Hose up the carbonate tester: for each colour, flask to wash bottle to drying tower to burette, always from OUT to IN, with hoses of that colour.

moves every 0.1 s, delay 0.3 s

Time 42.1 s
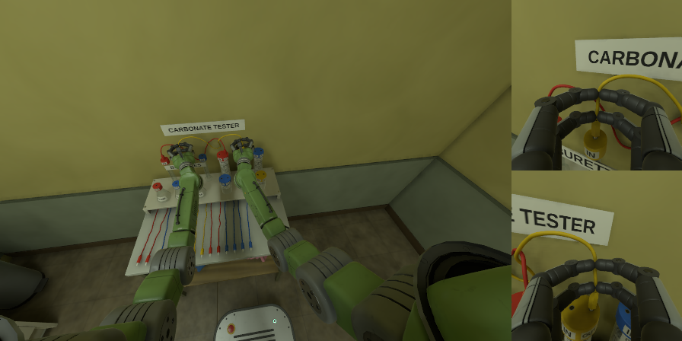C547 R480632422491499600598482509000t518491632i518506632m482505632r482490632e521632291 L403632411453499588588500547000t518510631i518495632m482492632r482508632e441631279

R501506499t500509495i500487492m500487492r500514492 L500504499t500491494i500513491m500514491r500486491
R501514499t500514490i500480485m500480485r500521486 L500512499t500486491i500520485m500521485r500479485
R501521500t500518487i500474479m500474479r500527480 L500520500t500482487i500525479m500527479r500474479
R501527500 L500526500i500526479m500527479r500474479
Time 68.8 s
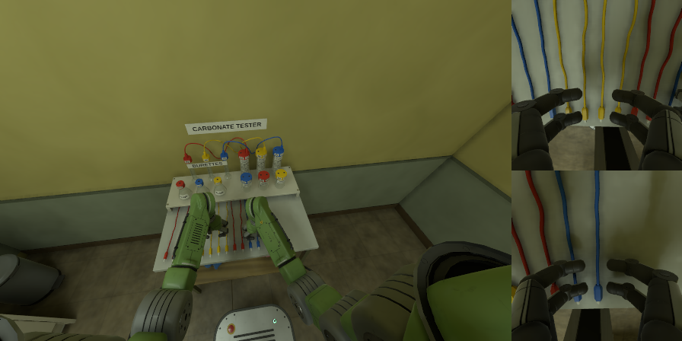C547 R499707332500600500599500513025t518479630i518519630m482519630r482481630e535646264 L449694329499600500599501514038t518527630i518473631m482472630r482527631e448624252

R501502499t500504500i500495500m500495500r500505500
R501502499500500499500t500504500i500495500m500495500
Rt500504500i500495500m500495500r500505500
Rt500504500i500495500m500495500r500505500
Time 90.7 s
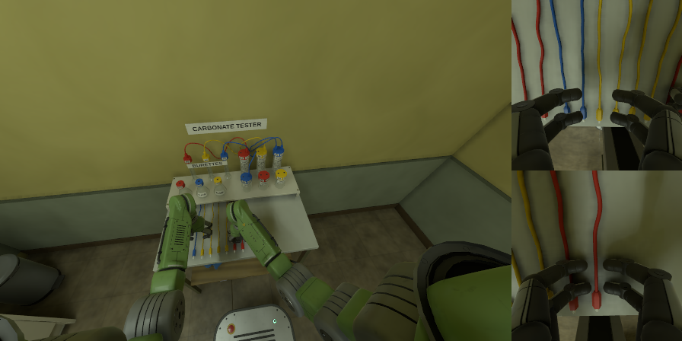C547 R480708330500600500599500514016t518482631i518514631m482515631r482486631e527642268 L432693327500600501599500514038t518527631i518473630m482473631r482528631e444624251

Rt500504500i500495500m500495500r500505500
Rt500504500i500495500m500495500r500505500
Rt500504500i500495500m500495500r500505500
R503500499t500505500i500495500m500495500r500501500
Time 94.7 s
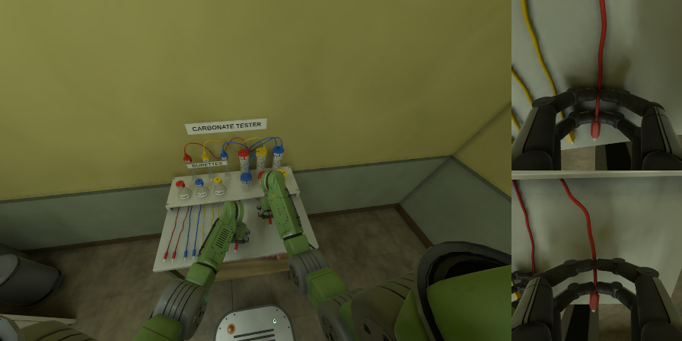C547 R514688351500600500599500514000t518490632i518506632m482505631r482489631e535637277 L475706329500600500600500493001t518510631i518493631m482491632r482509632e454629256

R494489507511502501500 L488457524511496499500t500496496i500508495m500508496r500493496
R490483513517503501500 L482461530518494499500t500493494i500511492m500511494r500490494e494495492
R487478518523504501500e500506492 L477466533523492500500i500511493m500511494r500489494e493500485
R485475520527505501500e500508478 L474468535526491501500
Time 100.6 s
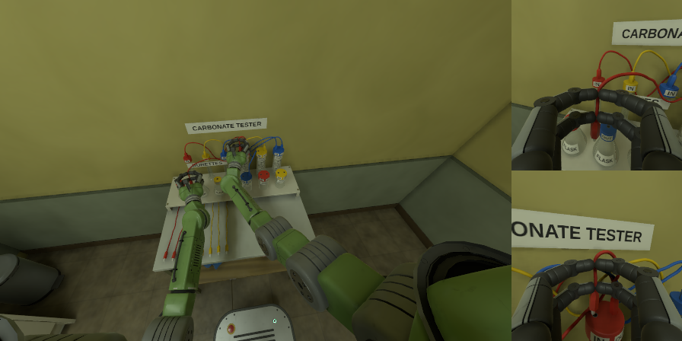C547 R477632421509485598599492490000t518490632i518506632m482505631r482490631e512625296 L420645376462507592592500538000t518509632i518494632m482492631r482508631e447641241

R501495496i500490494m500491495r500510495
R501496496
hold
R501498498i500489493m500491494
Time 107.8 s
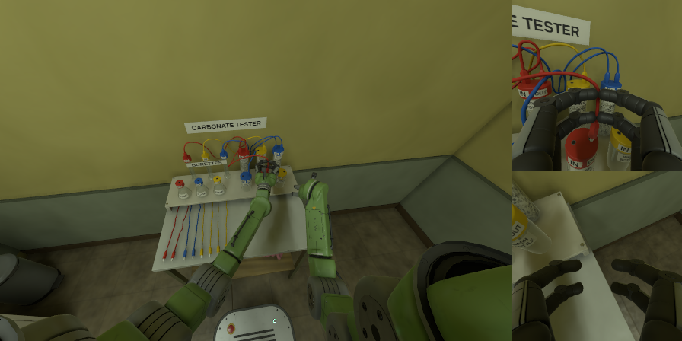C547 R563678370515585550595501470038t519473631i518527631m482527631r482472631e546643264 L512646399515500599599493485000t518509632i518494632m482492631r482508631e467636269

Lt500496497
L499499499
hold
Li500506496
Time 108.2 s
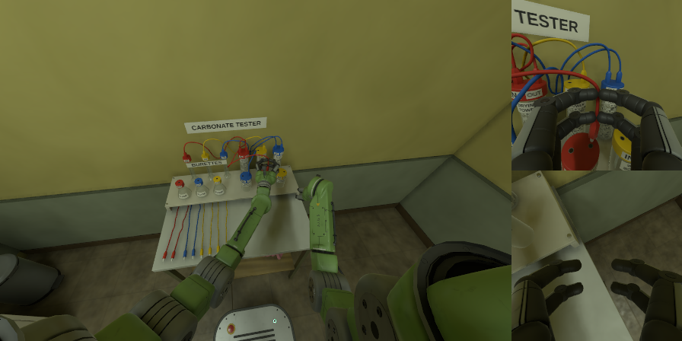C547 R565680369515588545595500468038t519473631i518527631m482527631r482472631e547643266 L512648401515500599599493485000t518509632i518494632m482492631r482508631e467636271

hold
L499499499
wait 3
R499500499
R498500499 L498498498
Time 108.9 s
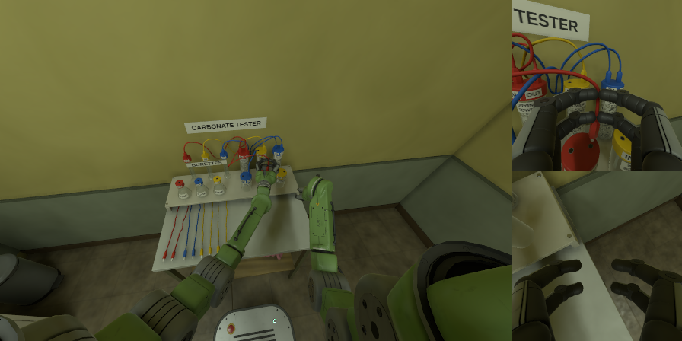C547 R564680369515588545595500468038t519473631i518527631m482527631r482472631e547642266 L512648401515500599599493485000t518509632i518494632m482492631r482508631e467636271

hold
hold
hold
Re500494500 L497500496501500498500e499496500
L496502494502500497500
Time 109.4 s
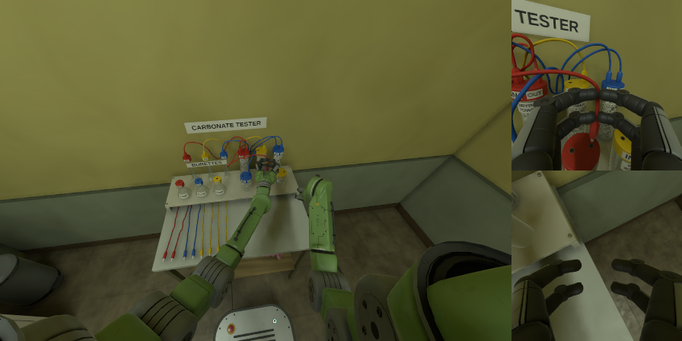C547 R564680369515588545595500468038t519473631i518527631m482527631r482472631e547643266 L512647401515500599599493485000t518509632i518494632m482492631r482508631e467636271

L495504494502500496500
L496506497502500497500
L498506501
L500506503501500499500
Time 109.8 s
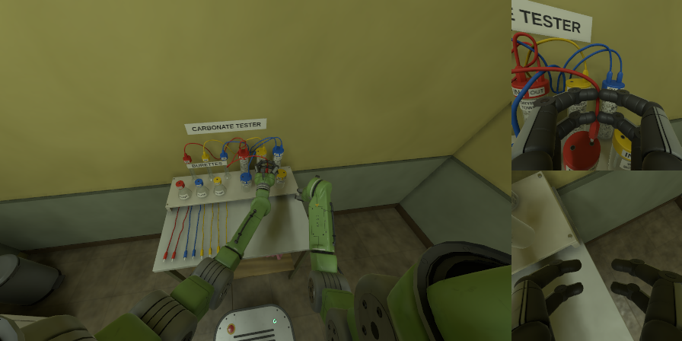C547 R564681369515588545595500468038t519473631i518527631m482527631r482472631e547643265 L511650400515498599598490484000t518509632i518494632m482492631r482508631e467637270

L501506503
L500505501
L499504499
L498504497t500495497i500507496
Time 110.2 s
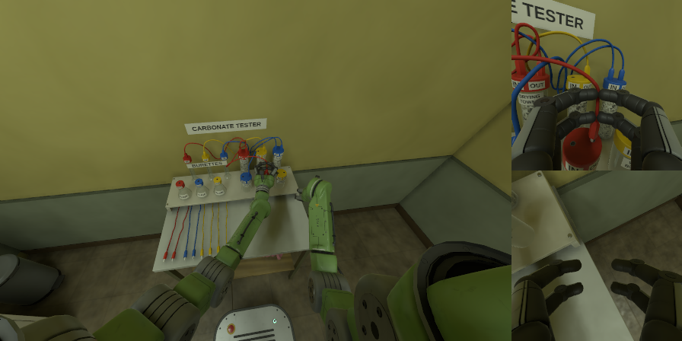C547 R564681369515588545595500468038t519473631i518527631m482527631r482472631e547642265 L511653401515496599598488484000t518509632i518494632m482492631r482508631e467636272

L498504497i500508496m500507496r500493496
Lt500494497i500509495m500508496r500492496
Lt500493496m500509495r500491495
L499503498i500510494
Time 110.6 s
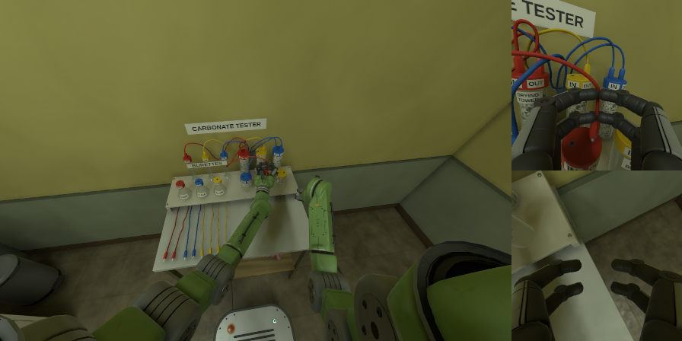C547 R564681369515588545595500468038t519473631i518527631m482527631r482472631e547643266 L511653401515495599598488484000t518509632i518494632m482492631r482508631e468636273

Lt500492495i500511493m500510494r500490494
hold
L499504497t500491494i500513491m500513492r500487492
L498511497t500486490i500520485m500520486r500480486
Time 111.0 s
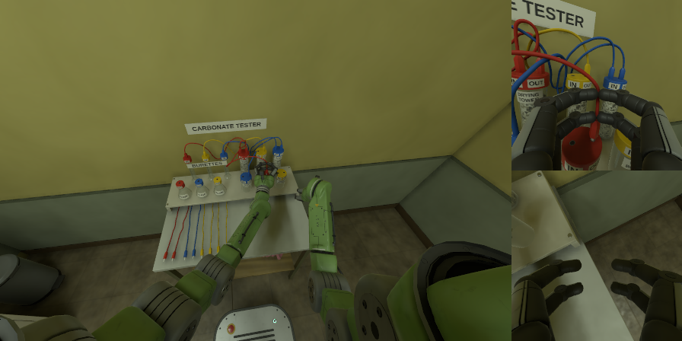C547 R564681369515588545595500468038t519473631i518527631m482527631r482472631e547643266 L511653401515495599598488484000t518509632i518494632m482492631r482508631e467636273

L498518496t500482487i500526479m500525481r500475481
L497523496t500482486m500525480r500475480
L497526495498500501500
L497528495m500524481r500475481
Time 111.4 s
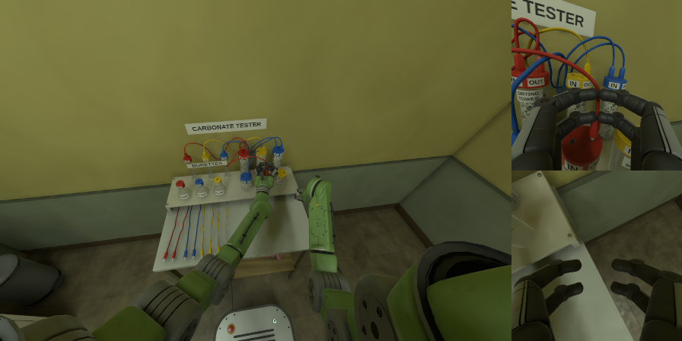C547 R564681369515588545595500468038t519473631i518527631m482527631r482472631e547643266 L511654401515494599598488484000t518509632i518494632m482493631r482508631e468636274

L497530495
L498527496
hold
hold
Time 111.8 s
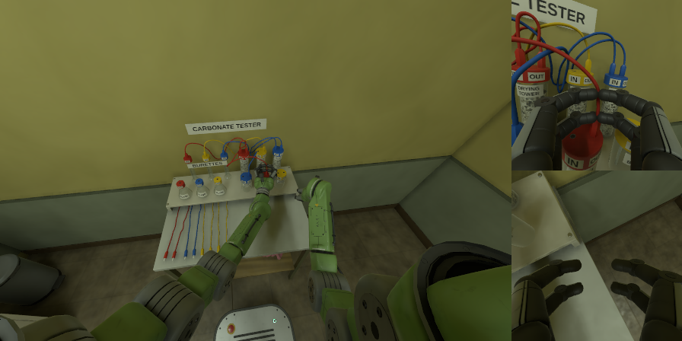C547 R564681370515588545595500468038t519473631i518527631m482527631r482472631e547643267 L511656403515493599598487484000t518509631i518494632m482493631r482508631e469635277

hold
L498517496
L498508497
L499500497
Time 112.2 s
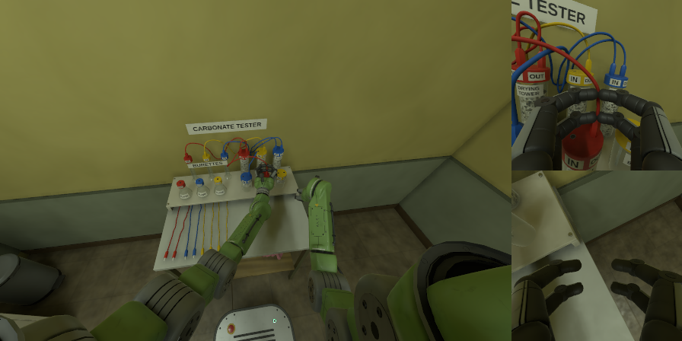C547 R564681370515588545595500468038t519473631i518527631m482527631r482472631e547643268 L511656403515493599598487484000t518509631i518494632m482493631r482508631e469635277

L499495497
L499495497
hold
hold
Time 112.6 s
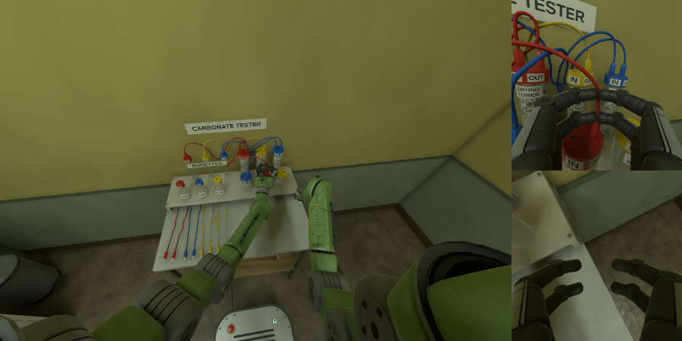C547 R564681369515588545595500468038t519473631i518527631m482527631r482472631e547642266 L511655401515497599598488485000t518509631i518494632m482493631r482508631e467636272

hold
R499499499 L498497496t500483487
L498498494t500490492i500516487m500515488r500485488
L497498490t500506498i500496496m500496497r500504497
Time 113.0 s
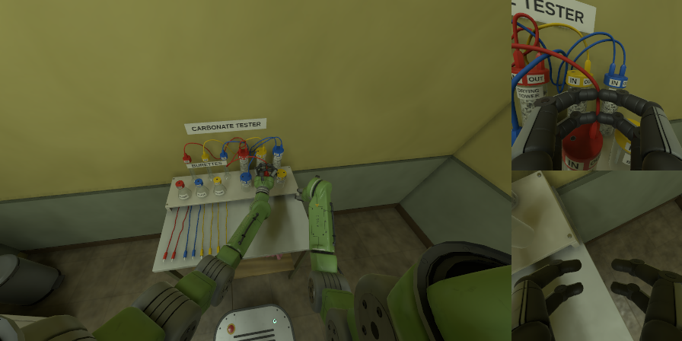C547 R564681369515588545595500468038t519473631i518527631m482527631r482472631e546642265 L511655400515496599598488485000t518509631i518494632m482493631r482508631e467637272

R499499498 L496498486498500501500t500517500i500481499m500482499r500518499
R497499497 L491499478494500503500t500519501i500477500m500479499r500520499
R495499496 L487498474491500504500i500479502m500482502
R489500495499499500500 L480499474489500505500t500505501i500491501m500492501r500508501
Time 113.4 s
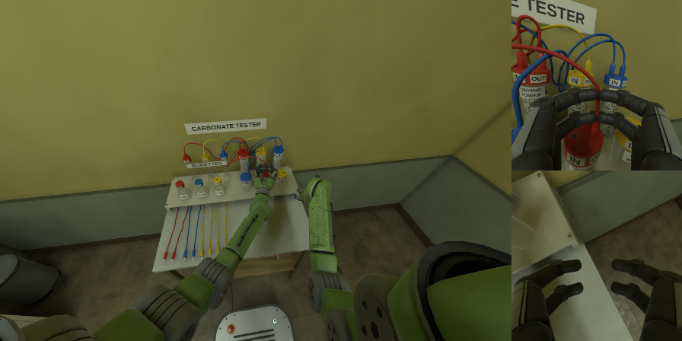C547 R564681368515588545595500468038t519473631i518527631m482527631r482472631e546642265 L509655396515499599598489485017t518519631i518486630m482485629r482516629e466638268

R479502493498498501500 L472501477486499506500t500501500i500498500r500502500
R471504490497497501500 L466503478484498506500t500499499i500501500
R462505486495496501500 L459503477481497506500
R449506481494494502500e496501498 L449505474477496506500e483477479
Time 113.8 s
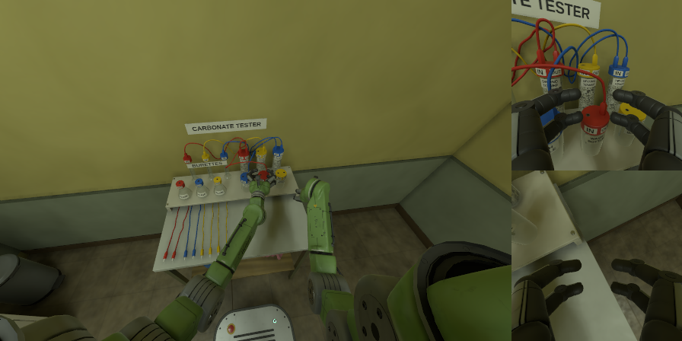C547 R560682367514589544595500470038t519473631i518527631m482527631r482472631e546643265 L502656388514514598599493487040t518528632i518472631m482473631r482528631e459638258

R438508477493493502500e490502495 L444508470474495505500
R434509476492492502500e490500496 L443513469474493504500e492488490
R435508476492493502500 L444518470476491503500
R435509477492493502500 L445524470478488501500
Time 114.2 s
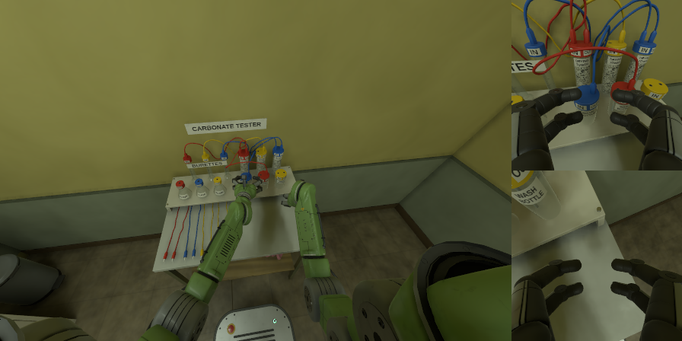C547 R540685360509592538597500477038t519473631i518527631m482527631r482472631e542644262 L482660377507545589600498493039t518527631i518472631m482473631r482527630e452629248

R435509477492493502500 L446527469478487499500
R435508477492492502500 L445527469478486499500
R436508477492492502500e490499506 L445527469479487498500e494488502
R435508477491492501500 L444526468479488497500
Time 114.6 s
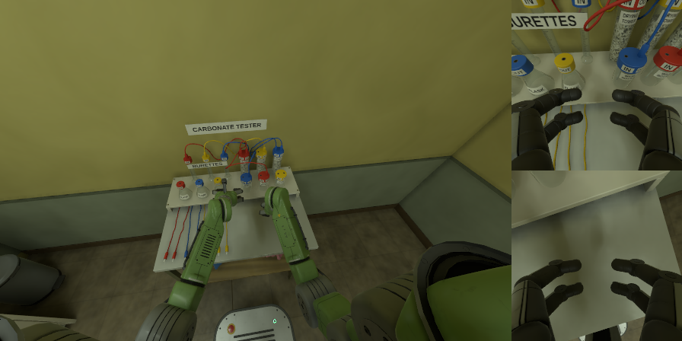C547 R513690350504596528599499487038t519473631i518527631m482527631r482472631e538644262 L460671364495571570600499508039t518527631i518473631m482473631r482527630e449627244

R435508477491493501500 L444523466479492497500
R434508477491493501500 L444519465480497497500
R435508476492493501500 L443517462480501497500
R435508476492493501500 L443515461480504496500
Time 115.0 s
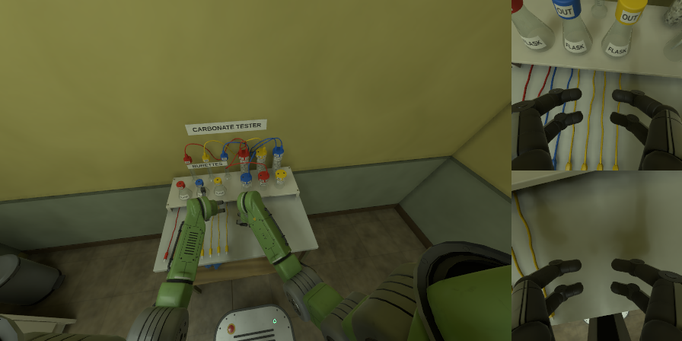C547 R486693341501599517600499498038t519473631i518527631m482527631r482472631e529642267 L437683350490589545597499523039t518527631i518473631m482473631r482527630e446624244

R439507478492493501500 L444514461480505497500
R447506481493494501500 L446514462481504498500
R462504486495496501500 L454512467483503498500
R479502492497497501500 L466508476487503499500
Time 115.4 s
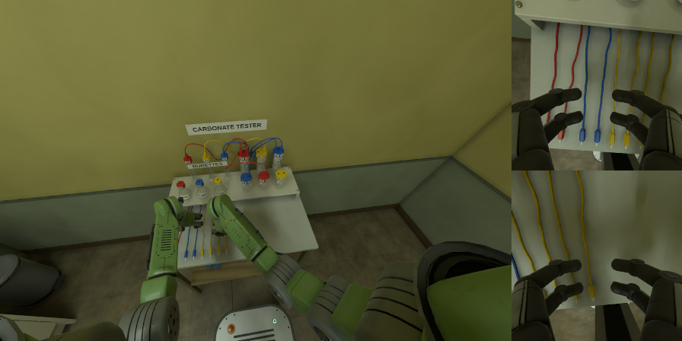C547 R460697331501600505600499508038t519473631i518527631m482527631r482472631e515636274 L415690333498598520598499518039t518527631i518473631m482473631r482527630e441621248

R493501497 L480504486492502501500
L492501493
hold
hold
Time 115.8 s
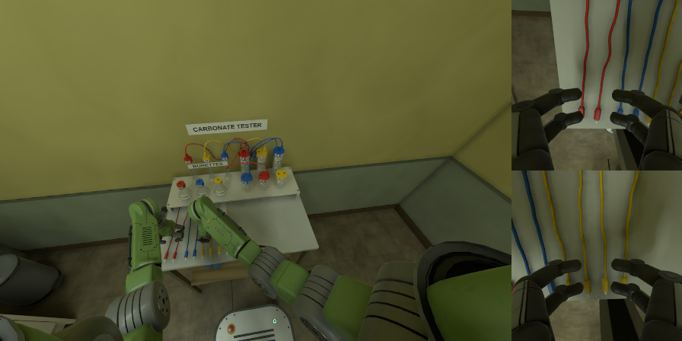C547 R449699326501600500599499512038t519473631i518527631m482527631r482472631e508632276 L401694322501600502599499514039t518527631i518473631m482473631r482527630e436619253

hold
R500499500
hold
L502500501500500500500
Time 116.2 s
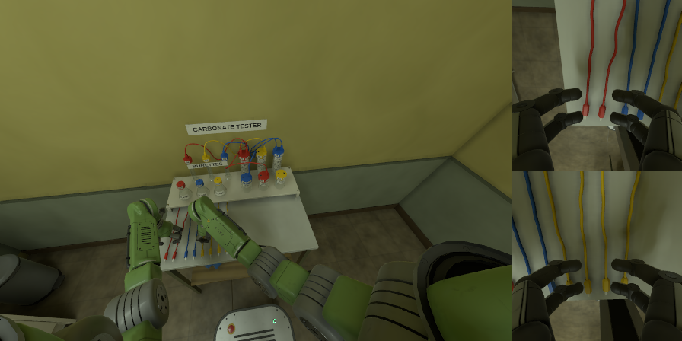C547 R449699327500600500599500512038t519473631i518527631m482527631r482472631e507632276 L400694322500600501599500514039t518527631i518473631m482473631r482527630e435619254

hold
hold
hold
B500499500
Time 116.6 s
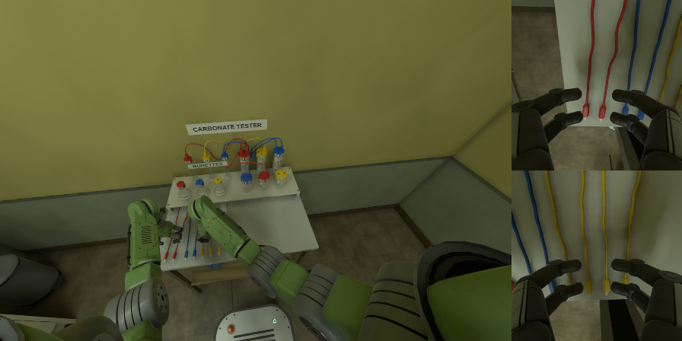C547 R449699327500600500599500512038t519473631i518527631m482527631r482472631e508632276 L400695322500600500599500514039t518527631i518473631m482473631r482527630e435619254

B500491500
B499477501
B498465502
B498464501
B499476500
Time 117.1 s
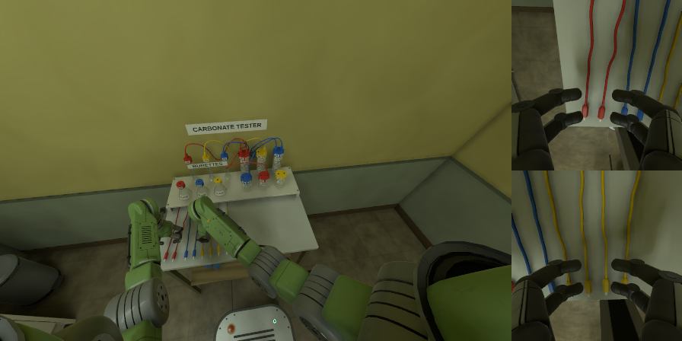C547 R450699327501600500599499512038t519473631i518527631m482527631r482472631e511632277 L401695322501600501599499514039t518527631i518473631m482473631r482527630e439619254

hold
hold
hold
hold
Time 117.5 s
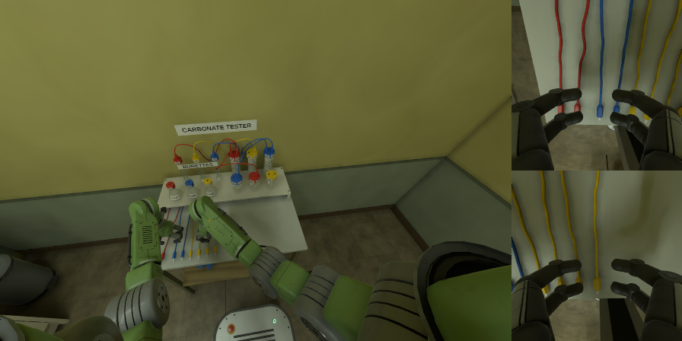C547 R446698327499600500599501512038t519473631i518527631m482527631r482472631e503632276 L398693322499600501599501514039t518527631i518473631m482473631r482527630e431619254

hold
hold
hold
L501499499
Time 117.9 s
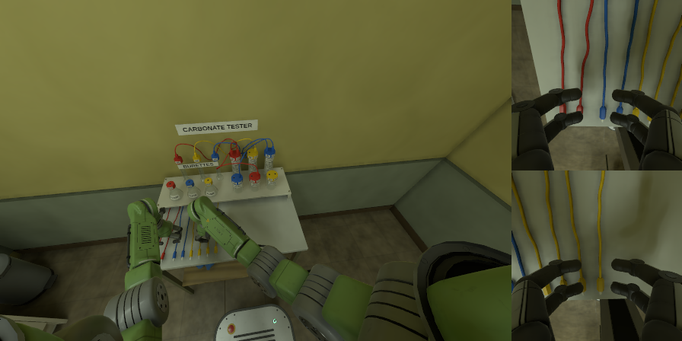C547 R450699327501600500599499512038t519473631i518527631m482527631r482472631e510632276 L402695322501600501599499514039t518527631i518473631m482473631r482527630e438619254

hold
hold
hold
hold
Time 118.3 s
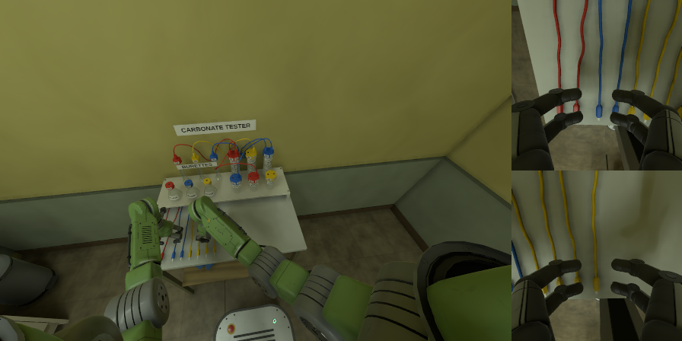C547 R448699327500600500599500512038t519473631i518527631m482527631r482472631e506632276 L399694322500600501599500514039t518527631i518473631m482473631r482527630e434619254

hold
hold
hold
R501503499t500502500i500498500m500498500r500502500
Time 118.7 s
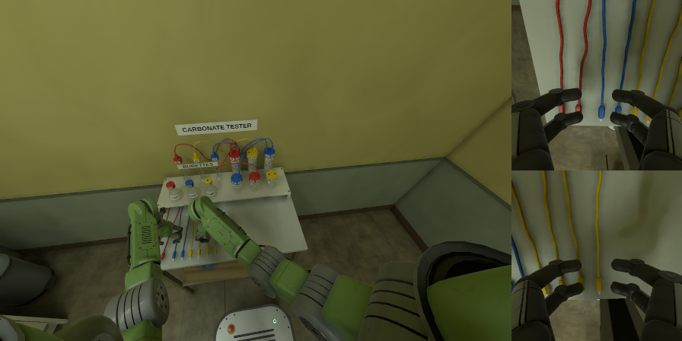C547 R449699327500600500599500512038t519473631i518527631m482527631r482472631e508632276 L400695322500600501599500514039t518527631i518473631m482473631r482527630e436619254

R501507498t500504500i500495500m500495500r500505500
R502512497t500504500
R503516497t500503500i500495500m500495500r500505500
R504518498t500502500i500495500m500495500r500505500
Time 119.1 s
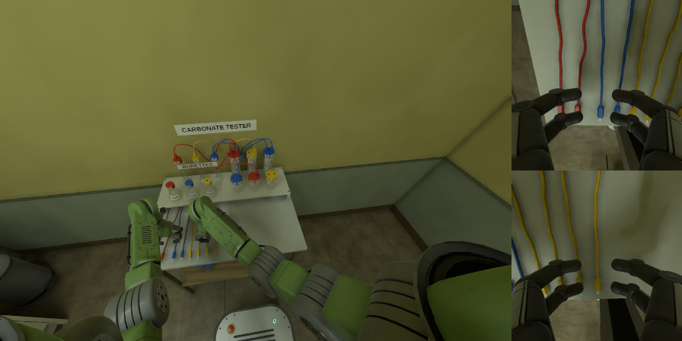C547 R449700327500600500599500512036t519474631i518526631m482526631r482473631e508632276 L400695322500600501599500514039t518527631i518473631m482473631r482527630e435619254

R502516498t500502500i500495500m500495500r500505500
R502513499t500503500i500495500m500495500r500505500
R501509499t500504500i500495500m500495500r500505500
R501505499t500504500i500495500m500495500r500505500
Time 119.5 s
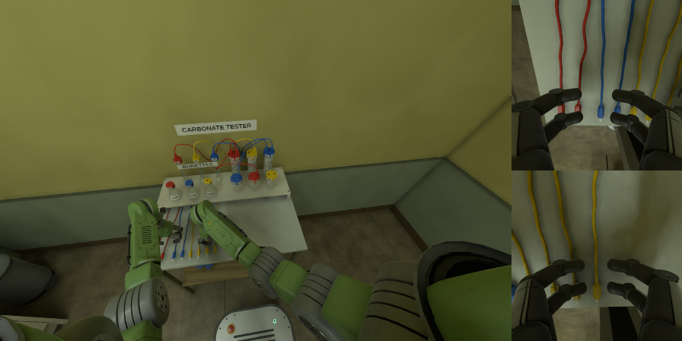C547 R450707326500600500599500512027t519478631i518520631m482520631r482479631e508633276 L400695322500600501599500514039t518527631i518473631m482473631r482527630e435619254

Rt500504500i500495500m500495500r500505500
Rt500504500i500495500m500495500r500505500
Rt500504500i500495500m500495500r500505500
Rt500504500i500495500m500495500r500505500
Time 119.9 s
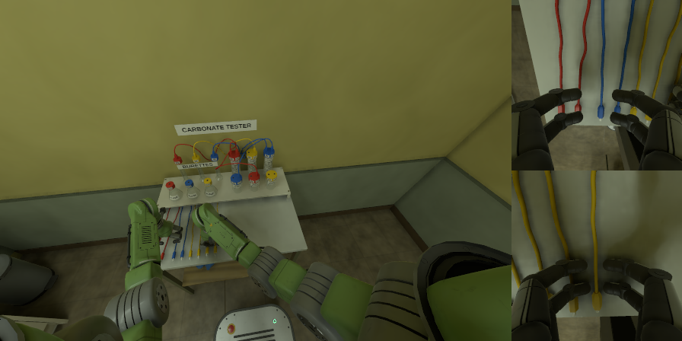C547 R449710326500600500599500512017t519482631i518514630m482515630r482484631e507633277 L400695322500600501599500514039t518527631i518473631m482473631r482527630e435619254

Rt500504500i500495500m500495500r500505500
R503500499t500504500i500495500m500495500r500505500
R503497499t500504500i500495500m500495500r500505500
R504488500t500504500i500495500m500495500r500503500 L502499499
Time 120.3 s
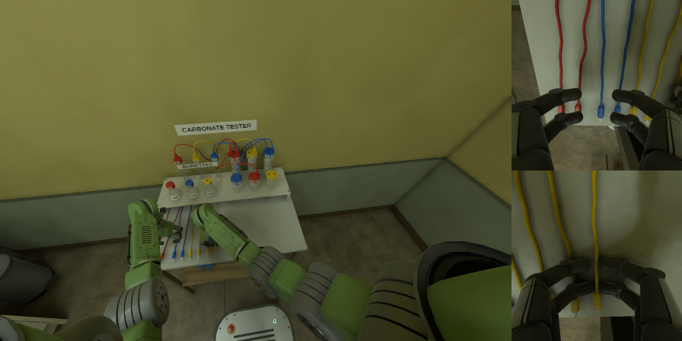C547 R449709326499600500599501512006t519487631i518509630m482509630r482488631e507633277 L400695322500600501599500514039t518527631i518473631m482473631r482527630e435619254

R507479502t500505500i500494500m500494499r500501499 L505499499
R518474510t500506499m500498498 L516500500
R531473518t500503498i500496497m500495497r500506497 L530502501
R545475527500499500500t500506495i500492494m500492495r500510495 L548505502500501500500
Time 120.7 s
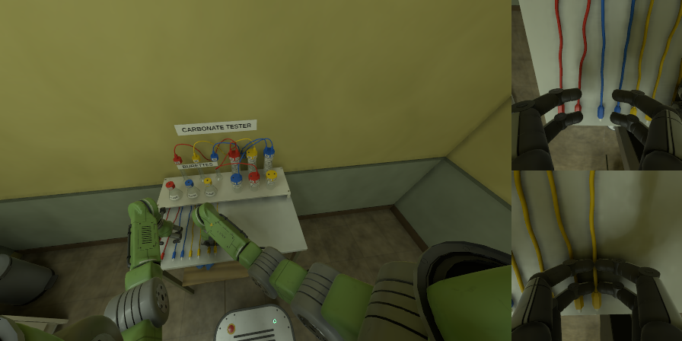C547 R450706326500600500599500512000t519490632i518506632m482507632r482489632e509634276 L400695322500600501599500514039t518527631i518473631m482473631r482527630e436619254

R553477532t500508494i500489492m500489494r500513494 L561506503
R555479533 L568506503500501500500
R550481530m500489494r500512494 L565506503
R535487521 L551505502499501499500
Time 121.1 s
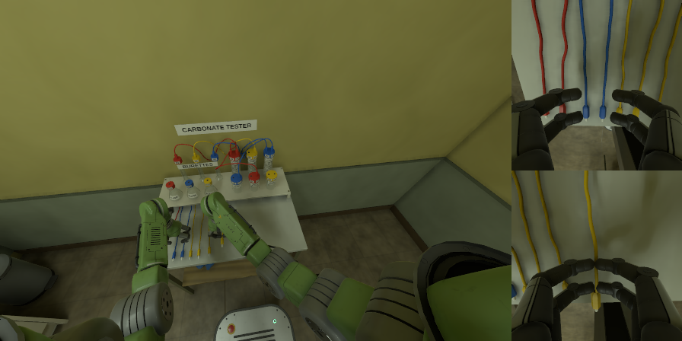C547 R464696335499600500599501513000t519490632i518506632m482506632r482489632e517635277 L415696323500600501599500513039t518527631i518473631m482473631r482527630e441620250

R520492512 L535504501
R508496505 L519501501
R503498502 L508501500
R501499500
